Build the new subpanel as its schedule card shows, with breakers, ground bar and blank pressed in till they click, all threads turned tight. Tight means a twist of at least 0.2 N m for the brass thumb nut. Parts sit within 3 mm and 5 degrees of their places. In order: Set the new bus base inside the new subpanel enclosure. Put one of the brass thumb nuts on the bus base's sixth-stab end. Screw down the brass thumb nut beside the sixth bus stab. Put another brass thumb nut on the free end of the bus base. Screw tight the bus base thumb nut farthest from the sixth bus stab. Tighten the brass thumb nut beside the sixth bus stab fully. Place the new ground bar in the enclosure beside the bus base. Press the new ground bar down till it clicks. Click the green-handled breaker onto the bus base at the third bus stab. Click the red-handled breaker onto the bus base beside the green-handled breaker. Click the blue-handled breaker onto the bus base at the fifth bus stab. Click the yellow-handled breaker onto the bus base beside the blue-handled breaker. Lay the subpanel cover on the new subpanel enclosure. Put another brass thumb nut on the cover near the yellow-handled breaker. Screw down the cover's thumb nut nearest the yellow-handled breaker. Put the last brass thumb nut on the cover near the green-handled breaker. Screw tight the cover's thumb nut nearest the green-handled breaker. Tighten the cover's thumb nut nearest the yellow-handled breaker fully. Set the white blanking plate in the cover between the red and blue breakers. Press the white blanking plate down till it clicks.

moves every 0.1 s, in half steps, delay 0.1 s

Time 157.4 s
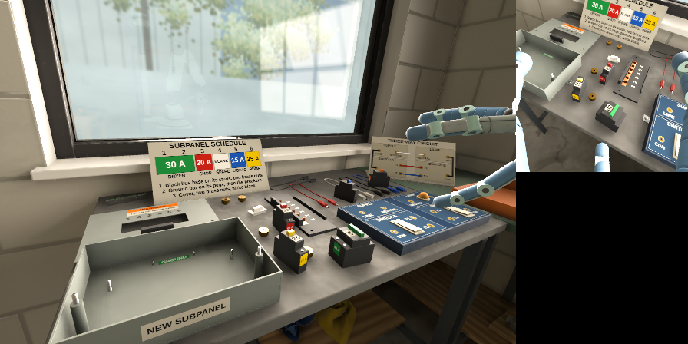C517 R567515336430541559572537559142t500418647i571541647m429541647e582415262

hold
B505499500
B518498500
B534496500
B546495500
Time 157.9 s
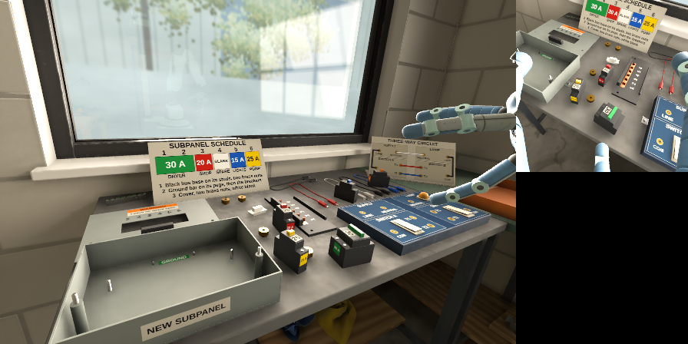C517 R566514339430540560572537559142t500418647i571541647m429541647e581415265

B551494501
B549494501
B540495500
B525497500
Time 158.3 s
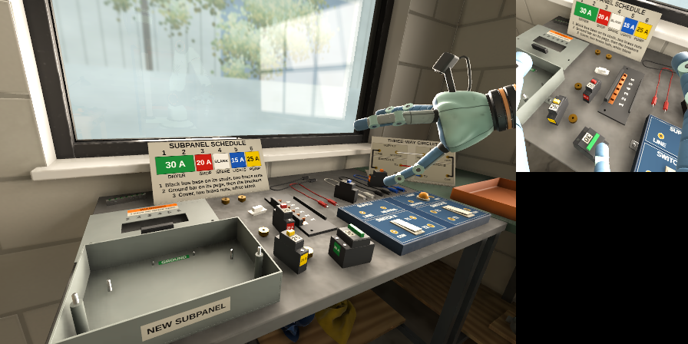C517 R558515362430541559572537559142t500418647i571541647m429541647e574415285

hold
hold
hold
hold
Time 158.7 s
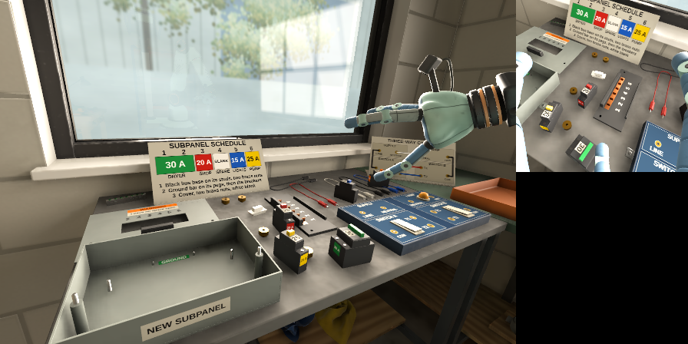C517 R557515365430540559572537559142t500418647i571541647m429541647e572415292

hold
hold
hold
hold
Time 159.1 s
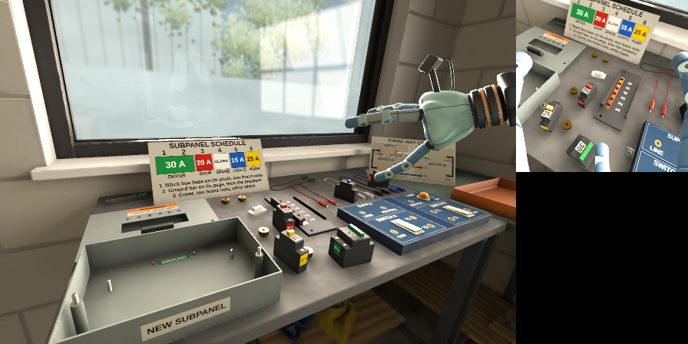C517 R557515365430541559572537559142t500418647i571541647m429541647e572415291

hold
hold
E496509
E489524
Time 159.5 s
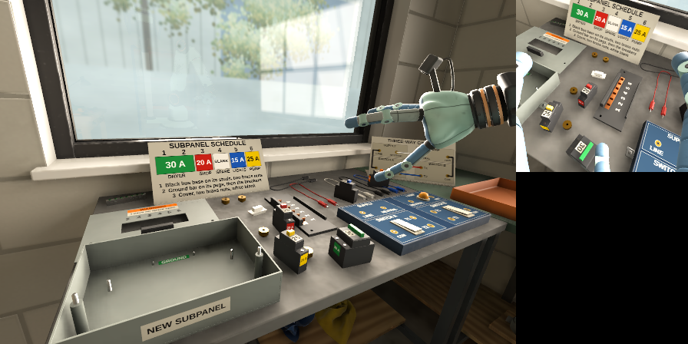C517 R557515365430541559572537559142t500418647i571541647m429541647e572415291

E483534
E485530
hold
hold
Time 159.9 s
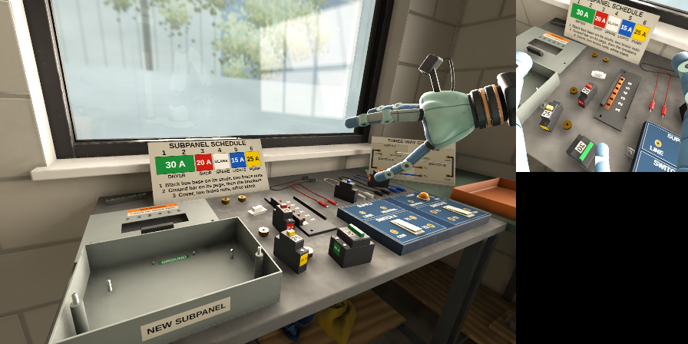C517 R557515365430541559572537559142t500418647i571541647m429541647e572415291

hold
hold
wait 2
R493510513509492477500
R484520525519484453500
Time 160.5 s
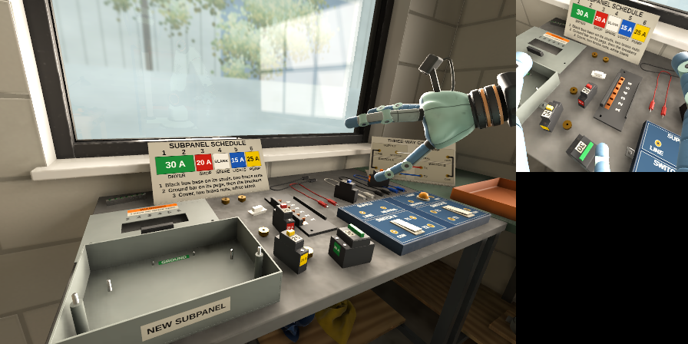C517 R557515365430541559572537559142t500418647i571541647m429541647e572415291

R479524530524476438500
R478526534526472432500
R478528534524468432500
R478528536522464431500
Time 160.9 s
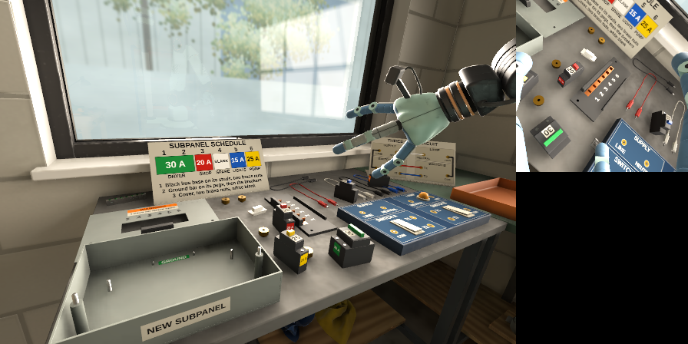C517 R554520371442558556567496574142t500418647i571541647m429541647e568414288

R478528536517462432500
R478530534515460436500
R478530536510456437500
R478532536508452438500
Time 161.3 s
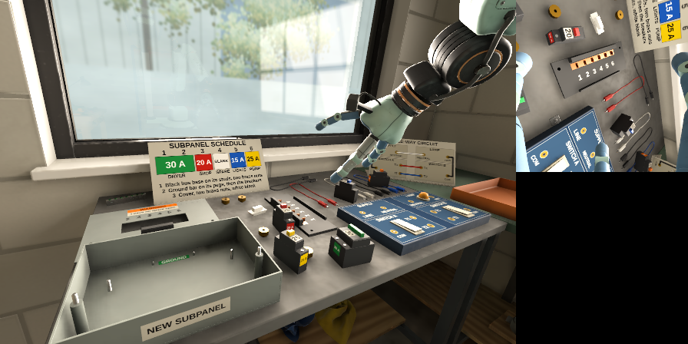C517 R549527379460576551530458586142t500418647i571541647m429541647e566415289

R477532538505448442500
R478532536502446447500
R479532536499442451500
R479532538497438452500
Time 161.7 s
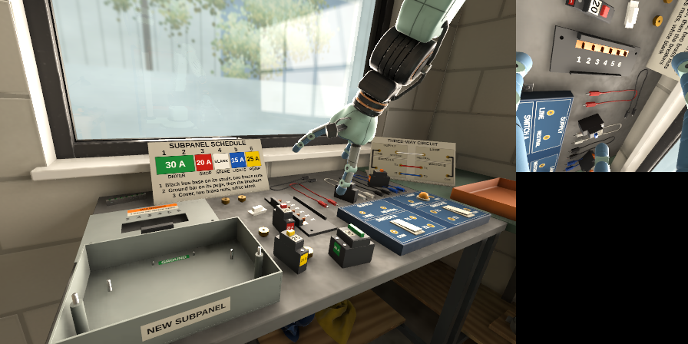C517 R545534387478588543476453585142t500418647i571541647m429541647e563418298

R479534540494434454500
R479534540491432459500
R478536542488428464500
R478536542486428470500
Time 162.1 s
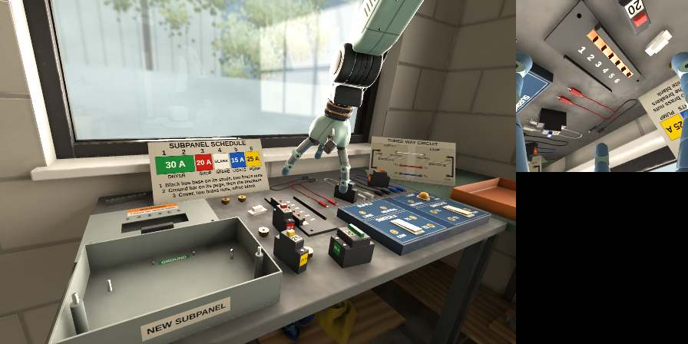C517 R540542395491595530425473561142t500418647i571541647m429541647e558425312

R478536542485426476500
R476536544484424480500
R476536544483424484500
R476536542482424488500
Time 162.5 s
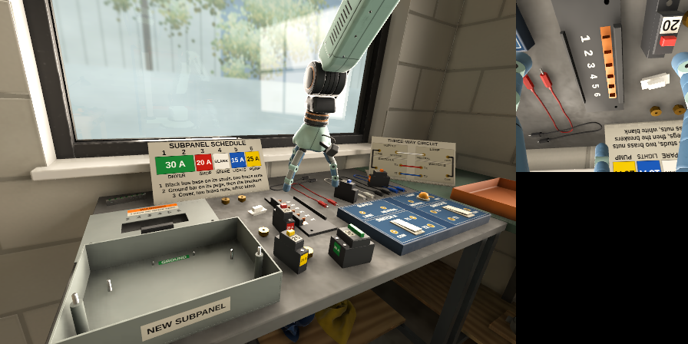C517 R535550404497599515401495512142t500418647i571541647m429541647e553436326

R479534538483430492500
R480532534485440495500
R487520522492462498500
R496508507498486500500
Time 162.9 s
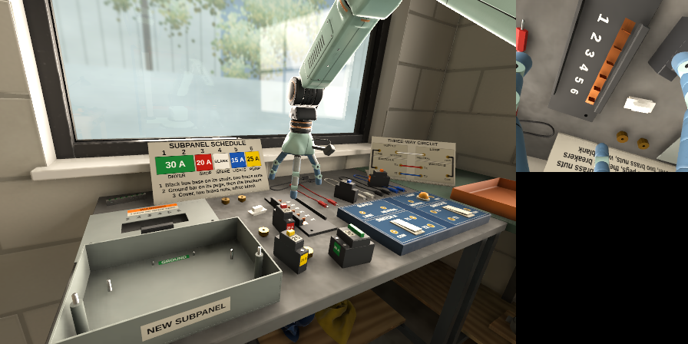C517 R530557413500600501408500461142t500418647i571541647m429541647e549450339

hold
hold
R501528494
R505558489500502500500
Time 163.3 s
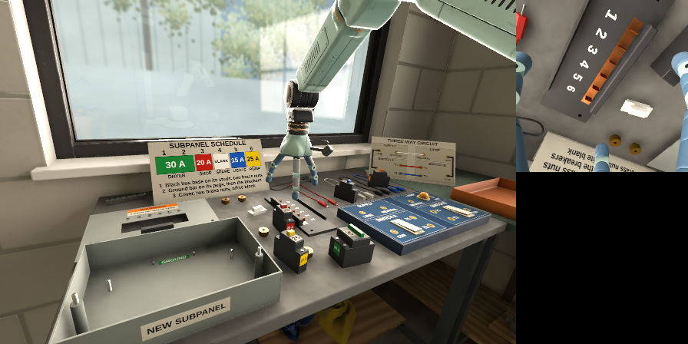C517 R530558413500600500411500455142t500418647i571541647m429541647e549452340

R505566489
R504560493500502500500
R501552496
R500546500
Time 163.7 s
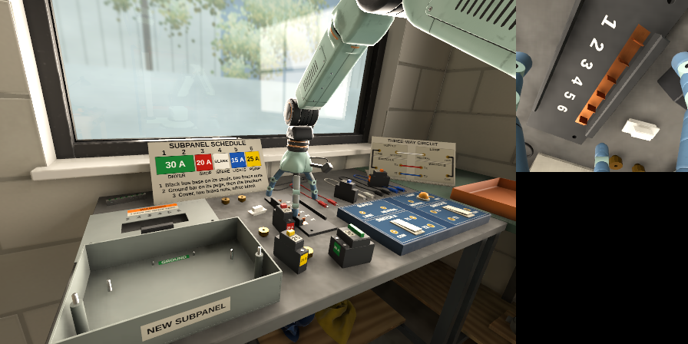C517 R531571411500600499410500456142t500418647i571541647m429541647e548457343

R500528500
hold
hold
Rt500505500i495497500m505497500
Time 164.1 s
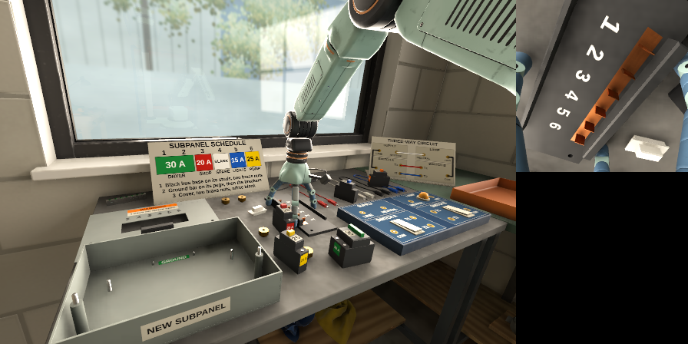C517 R531577411500600500410500456142t500418647i571541647m429541647e548460345

Rt500512500i490494500m510494500
Rt500511500i490494500m510494500
Rt500509499i491495499m509495499
Rt500498500i490494500m499501500
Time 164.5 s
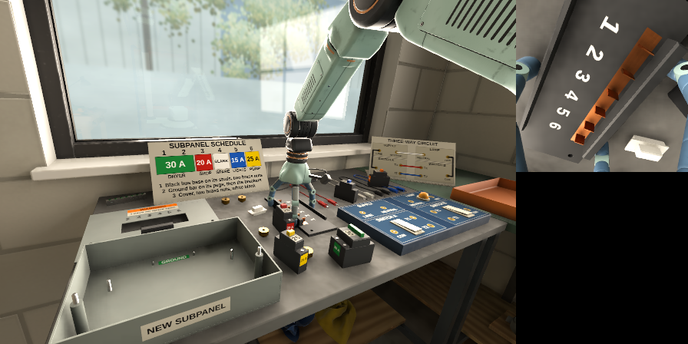C517 R531577411500600500410500456128t500428647i562536647m438536647e548460345

Rt500494500i490493500
Ri489492500
Rt500513503i488492502m516490502
Rt500527503i476485500m532481500
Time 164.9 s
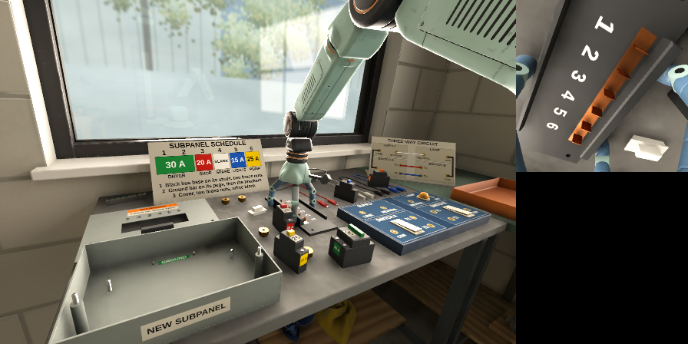C517 R531577411500600500410500456125t500422646i553531646m437537647e548460345

Rt500537501i466479495m542475495
R498498500i468477494m531479496
R498482500t500540498i472473491m524476494
R500462500t500538498i478471491m516476494
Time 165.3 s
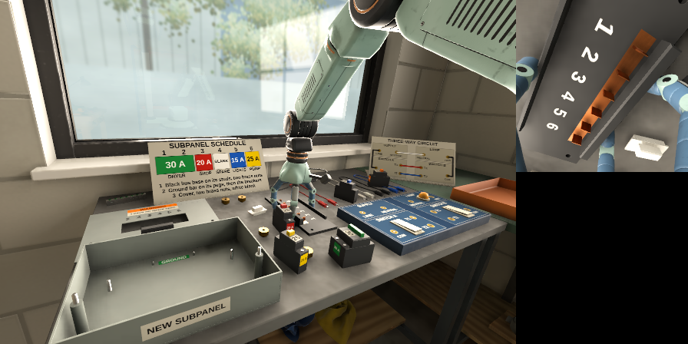C517 R531577411500600500410500456099t500427647i539531647m461531648e548460345

R500442500t500538499i480470492m516475495
R500434500
R500456500i482469492m515475495
R500484500
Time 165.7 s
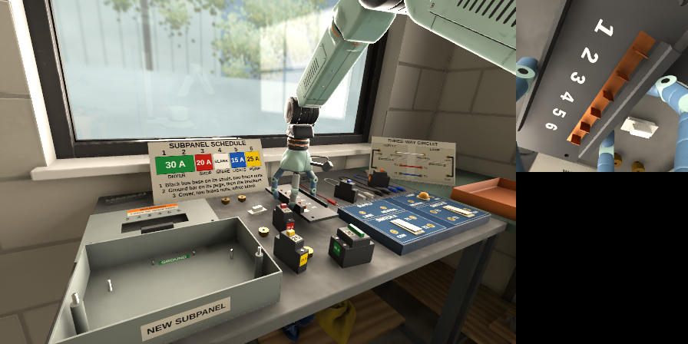C517 R531567411500600500410500456099t500427645i538531647m461531648e548454342

Ri483468492m513475495
hold
R500492498i485468492m511476496
R499466496500502500500
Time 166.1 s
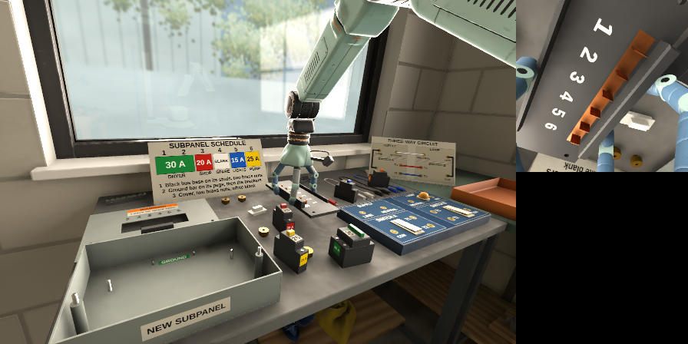C517 R531565411500600499410500456099t500426645i538530647m461530648e549453341

R492440488502508500500i486467492m509476496
R471442456502532500500
R448460423500558500500i487467492m507476497
R435480405500570500500i474479492m525480493
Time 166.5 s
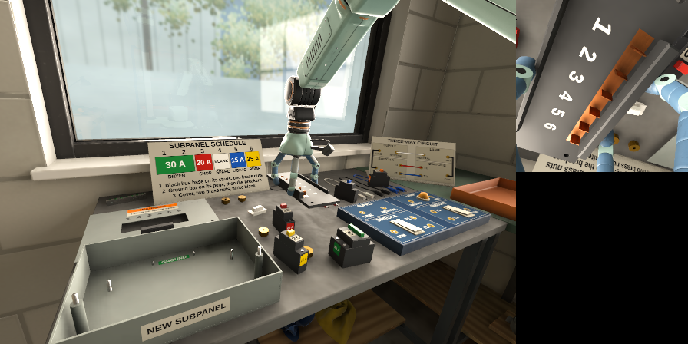C517 R528556407500600500406500466099t500425645i539529647m460529648e548446335

R434492403500574500500
R434498401500574500500
R432498401500574500500i477474491m520477493
R432498401500574500500i480473492
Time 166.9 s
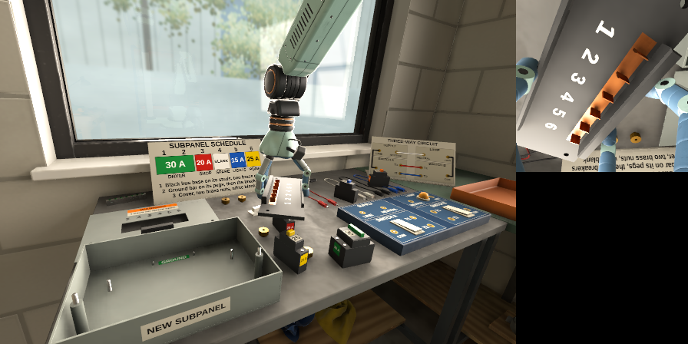C517 R514553386500600501402499520095t500427645i535532647m465531647e543436323

R432500401500574502500
R434500401500574502500i481472492m518476493
R435500405498572502500
R446502420498560502500i481471492m517475493
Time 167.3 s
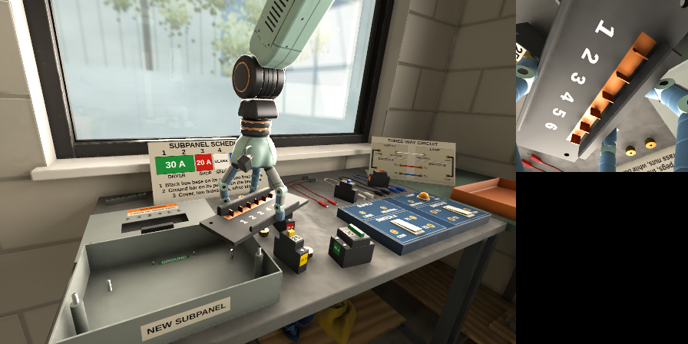C517 R499553365500600502428498569095t500427645i535532647m465531647e538431313

R462506442500544502500
R480506471500524502500
Ri482471492m516475494
R500498500498500500500
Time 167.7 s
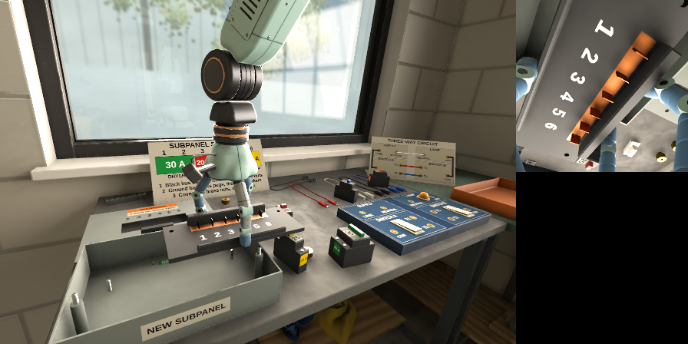C517 R490554352499600503455497589095t500427645i535531647m465530647e535429308

hold
hold
R470500489
R436500475t500538501i483470493m515475495
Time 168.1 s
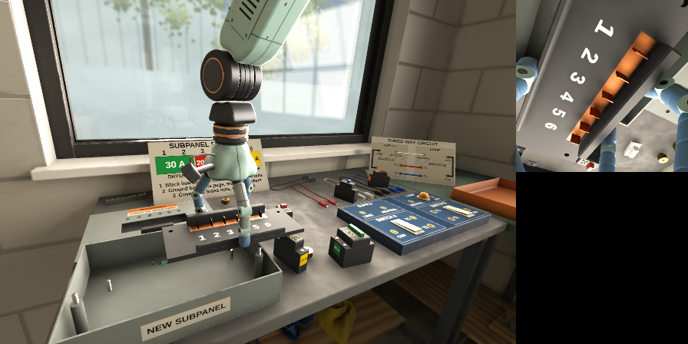C517 R490554352499600502455498589095t500426645i535531647m465530647e535429308

R408500465
R398500463
R420504472
R453510481i484470493m514475495
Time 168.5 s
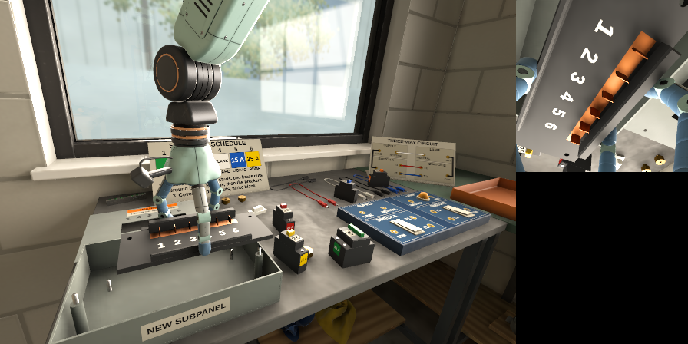C517 R472555345500600502455498589095t500426645i535531647m465530647e526434307

R481524492
R495538497500500500500
R503552497
R504554493i485469493m512475495
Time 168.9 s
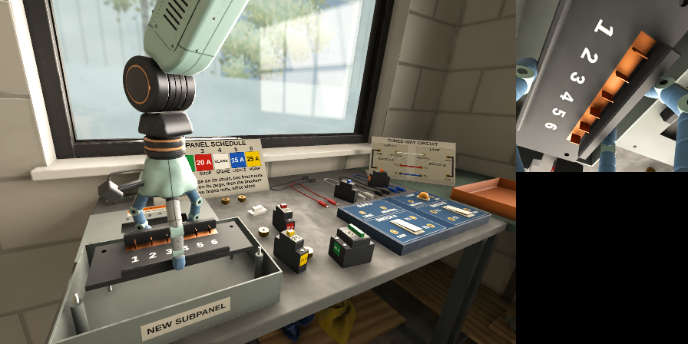C517 R466561342500600502455498589095t500426645i535531647m465530647e520438308

R503534495
hold
hold
hold
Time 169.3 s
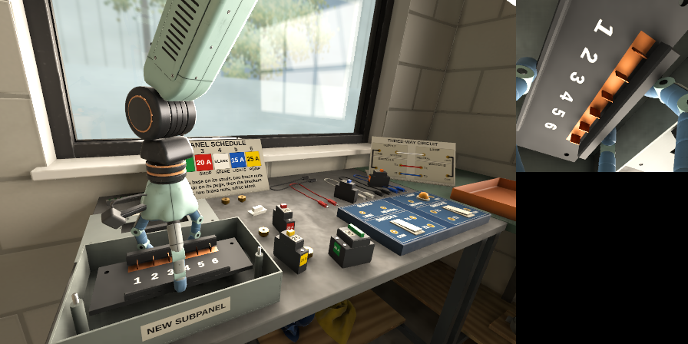C517 R466568341500600502455498589095t500426645i535531647m465530647e517442309

hold
R500510500t500538501i486469493m511475496
R502520500
R502524500
R500522500
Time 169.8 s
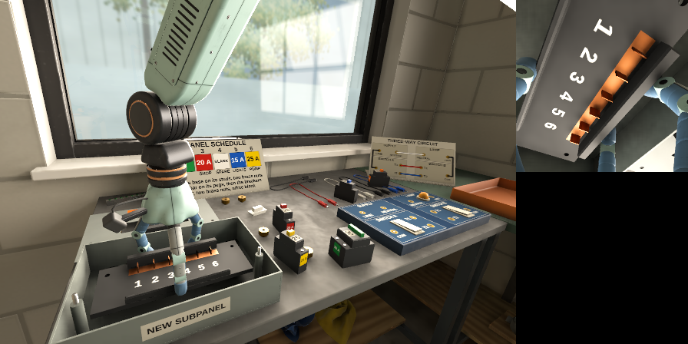C517 R466571341500600502455498589095t500426645i536530647m465530647e516443310

R500520500i487469493m510475495
R500518500
R500512500
Ri487469493m509475496
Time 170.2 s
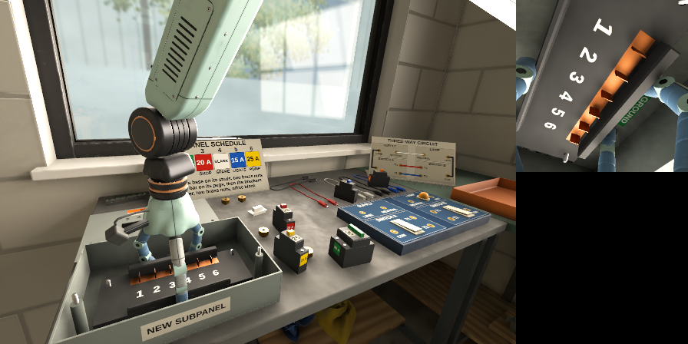C517 R466576341500600502455498589095t500425645i536530647m465529647e514446311

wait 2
R500502500t500520503i490487498m505489499
Rt500501500i499500500m501500500
Rt500498500i502501500m498501500
Rt500496500i504501500m496502500
Rt500495500i516505500m484505500
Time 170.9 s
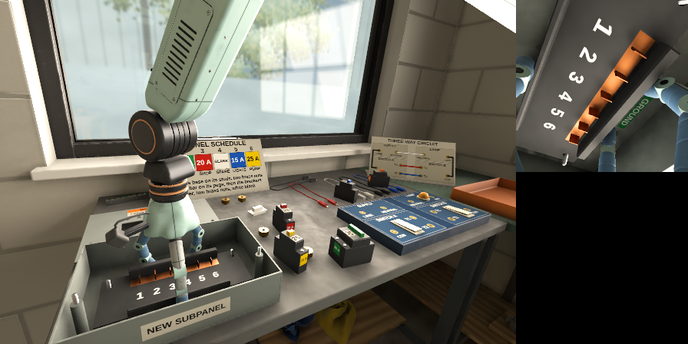C517 R466576341500600502455498589099t500423644i536531647m464530647e514446312

Rt500491500i531513498m468514497
Rt500497502i534511498m469511498
Rt500500502i520506499m480506499
Rt500503502i507500500m492500500
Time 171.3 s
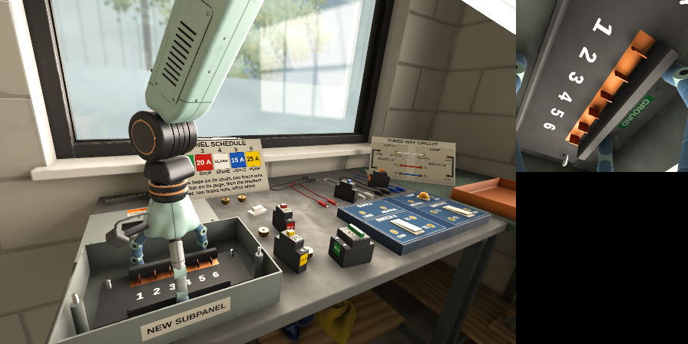C517 R466576341500600502455498589142t500414644i564542647m437541647e514446312

Rt500502501i499498501
hold
hold
R500488500
R500470500
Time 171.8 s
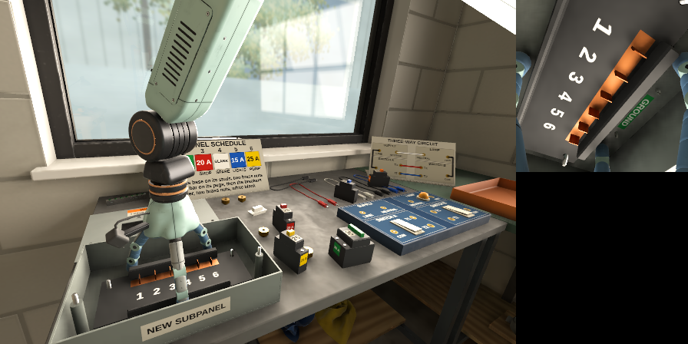C517 R466576341500600502455498589142t500417646i571542647m429542646e514446312

R500446498
R500424498
R500422500
R502442500
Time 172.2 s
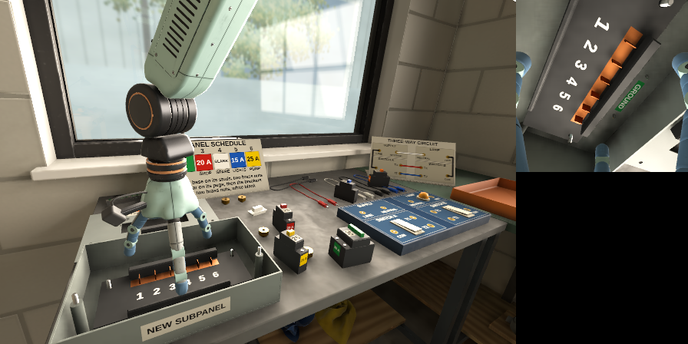C517 R466565341500600502455498589142t500417646i571542647m429542646e518440308

R500464500
hold
hold
hold
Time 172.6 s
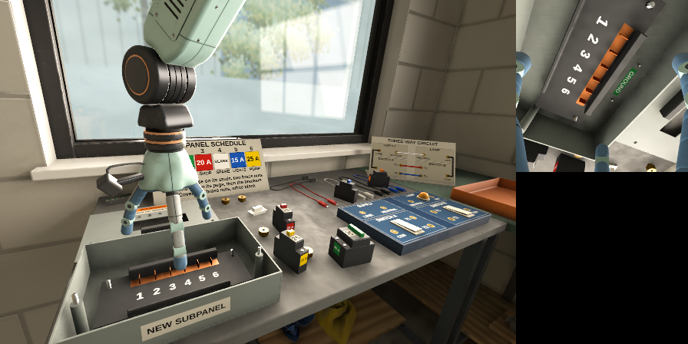C517 R466556341500600502455498589142t500417646i571542647m429542646e522436306

R527500525500488500500t500513500i490494500m511493500
R556502552500476500500
R580504573498466500500t500511500i491494500m509494500
R594504585498460500500t500507500i492495499m509495499
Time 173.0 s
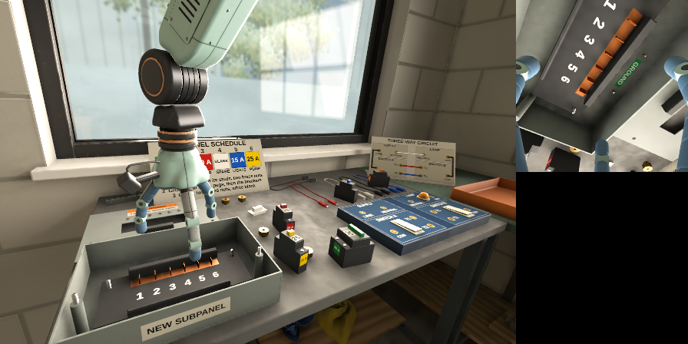C517 R472557347500600502447498585128t500428647i563537647m438536647e525435308

R597504590500458500500t500506500i491495500m510495500
R595504589500458498500t500505500i491495500m510495500
R595506589500458498500t500505500i490494500m510494500
R591510586500460498500t500507500i491494500m510494500
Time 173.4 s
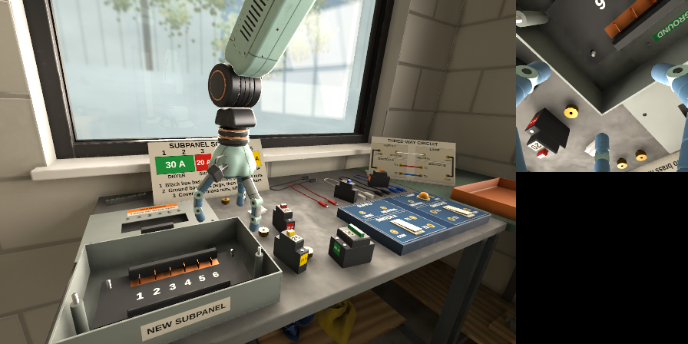C517 R492557366499600501424499565107t500436647i553531647m448530647e534435316

R570524563500470498500t500508500i490494500m510494500
R544536541500480500500t500508500i490494500m510494500
R520528519t500508500i490494500m510494500
Rt500508500i489494500m510494500
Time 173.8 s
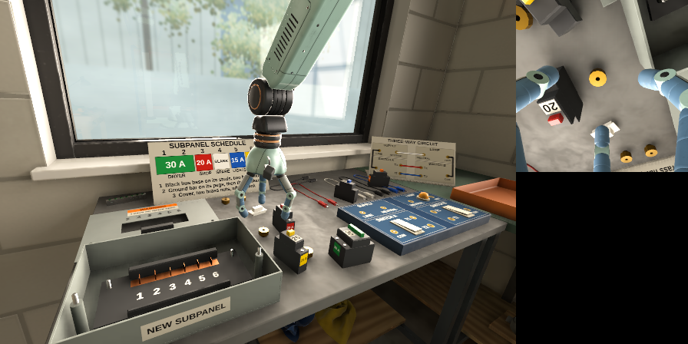C517 R508562380499600500411499546083t500445647i541524647m460523647e539439325

Rt500509500i489494500m511494500
R498500498500500498500t500511500i489494500m511494500
R500500500t500512500i490494500m509495500
Rt500512500i495497500m505497500
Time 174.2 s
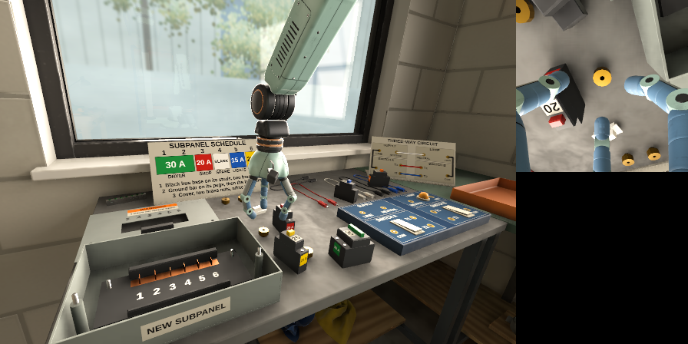C517 R509564381500600500411500545056t500457647i528516647m473516647e539440325

Rt500513500i496498500m503498500
Rt500502499i496498499m503498499
Rt500505498i491495497m508495497
Rt500503499i497498499m503498499
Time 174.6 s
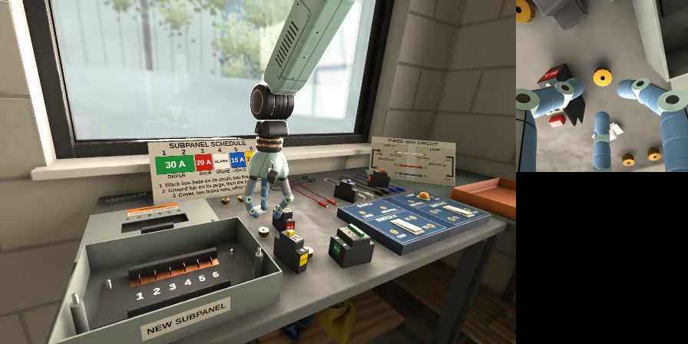C517 R509564381500600500411500545037t500470647i522513647m478513647e539440326

Rt500509498i494496497m507496497
Rt500511497i490494495m510494495
R500506500t500498501i503502501m497502501
R498532498t500497502i508505503m492505503
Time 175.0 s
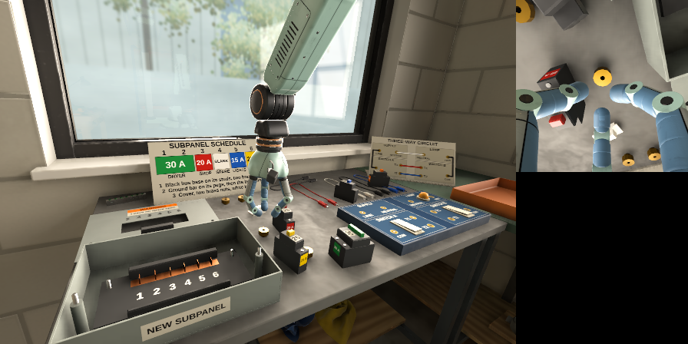C517 R509564381500600500411500545019t500478644i514508643m487508643e539440326

R498558498
R500564498t500500501
R500554498m498501501
R500530498
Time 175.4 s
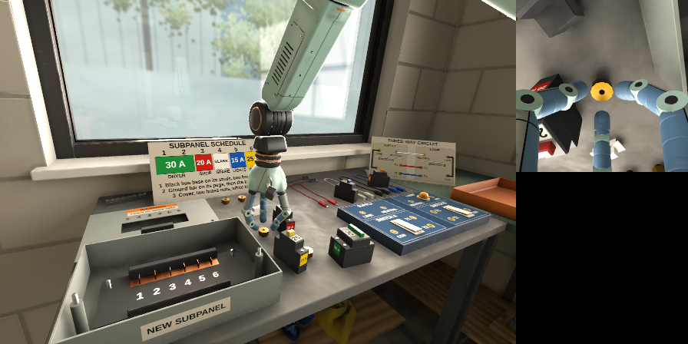C517 R509574380500600500411500545033t500475646i521512646m479512646e537445330

R500510500
hold
Rt500506500i496497500m505497500
Rt500503500i499499500m502499500
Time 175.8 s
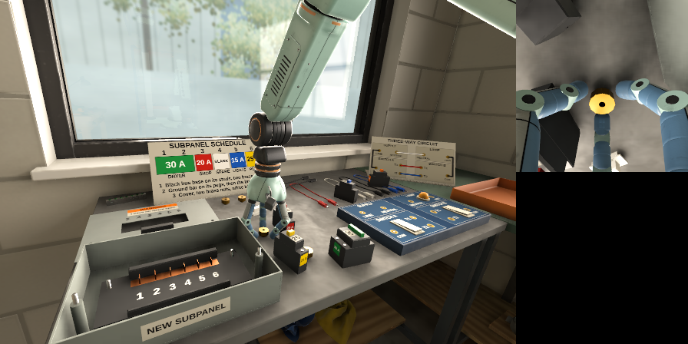C517 R509578380500600500411500545033t500475647i521512646m479513647e536448331

Rt500505498i493496497m507496497
Rt500510496i487493494m513492494
Rt500512495i484491492m516490492
Rt500499501i501501501m500500501
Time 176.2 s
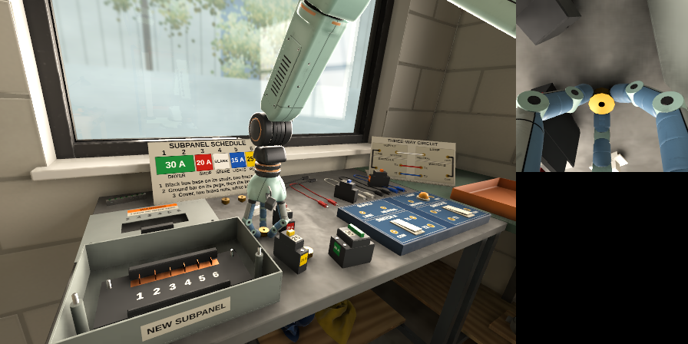C517 R509578380500600500411500545020t500482645i516509644m485509645e536448331

Rt500504499i496497499m505497498
Rt500509496i490494495m511494494
R500498500t500511495i487492493m514493493
R500482500m513493493
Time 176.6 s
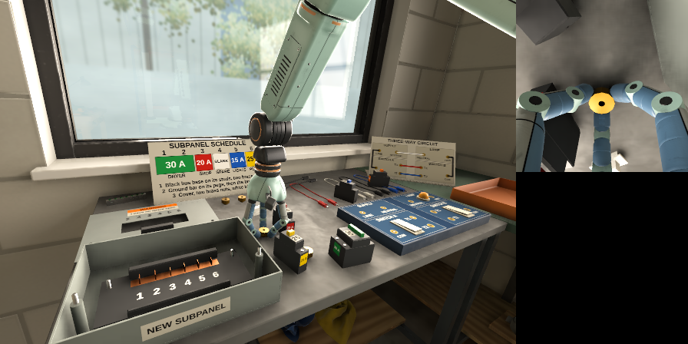C517 R509578380500600500411500545020t500482646i516509645m485509645e536448331

R500464500
R500450500
R500448500
R500466500
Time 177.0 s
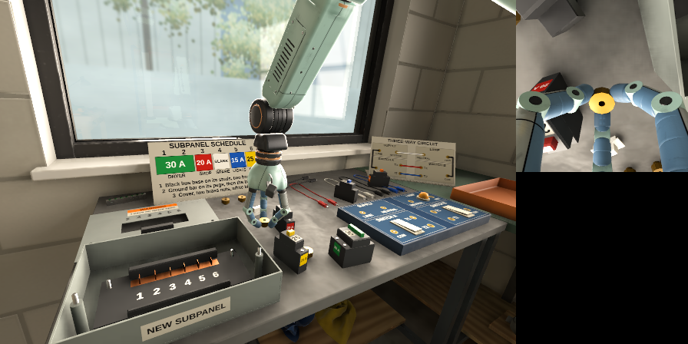C517 R509569380500600500411500545020t500482645i516509645m485509645e537444328

R500488500
hold
R500500500
R500496498500498500500
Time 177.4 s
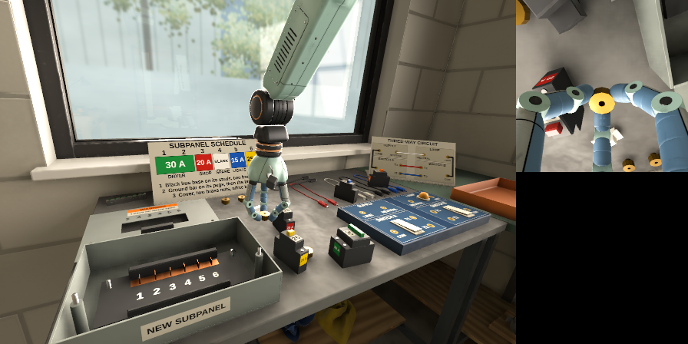C517 R509566380500600500411500545020t500482645i516509645m485509645e538441326

R497472495500488500500
R492450488500472500500
R485458476500450500500
R476478468500430500500
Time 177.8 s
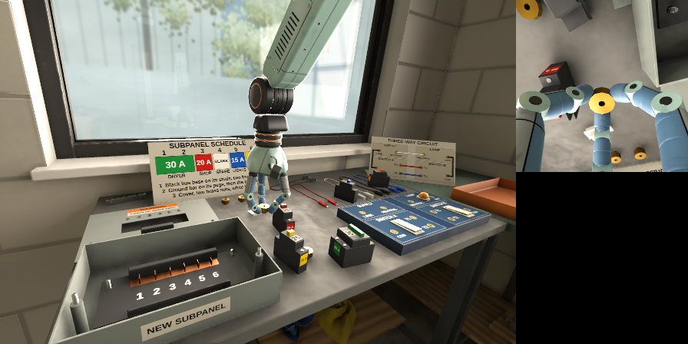C517 R507559378500600500405500531020t500482645i516509645m485509645e539438323

R473490465500422500500
R475494464500420500500m511492494
R475498464500420500500
R475496464500420500500
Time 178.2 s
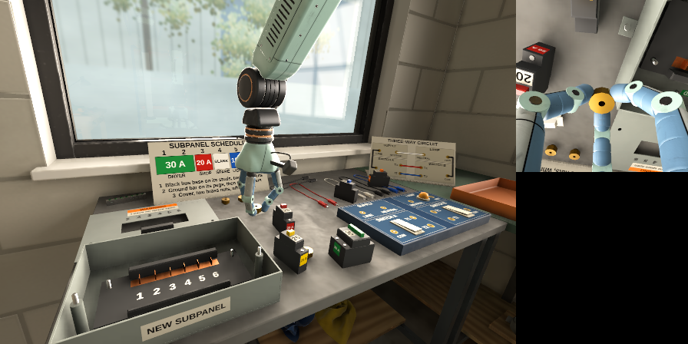C517 R502557371500600501404500472020t500482645i516509645m485509645e538435318

R475496464500420500500
R475498466500420502500
R475498464498420500500
R473498463500420500500
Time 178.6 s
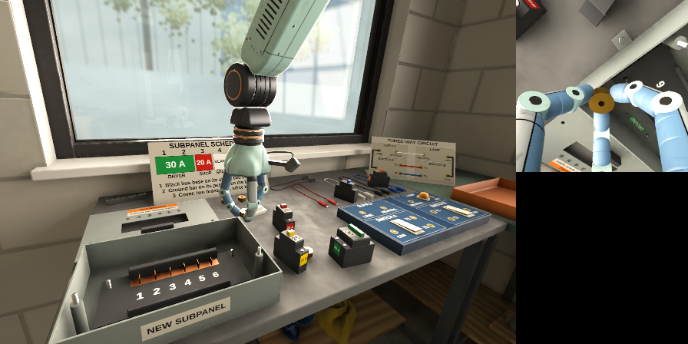C517 R496557363500600500437500423020t500482645i516509645m485508645e536433315

R475510466500422500500
R478526468500428500500
R486546480500456502500
R495556493500484502500
